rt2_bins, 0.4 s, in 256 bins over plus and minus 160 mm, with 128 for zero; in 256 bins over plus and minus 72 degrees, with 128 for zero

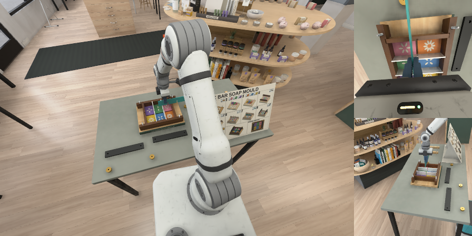R 600 106 941, 0 0 -100, -100 -9 0, 3. Base. Camera -4 137 1563, 59 -11 -80, -18 -98 0

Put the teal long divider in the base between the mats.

0 113 192 125 128 128 128 255 128 128 128
